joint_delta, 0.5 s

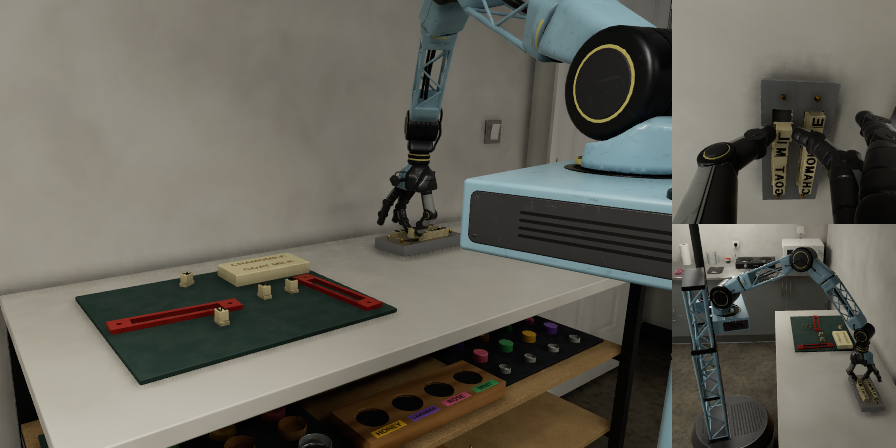R joints 29 58 -14 81 20 41 -41, 693 -485 72, 5 -2 -100, 98 -18 5, 18, tips 0 -22 176, 30 100 173, 0 19 178, -30 101 173. Torso joints 666. Base. Camera -106 765 395, 64 -74 -21, -75 -66 2

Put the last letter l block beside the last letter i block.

R504504504505504486499485t500506498i500500500m500492497r500500500 B500500500
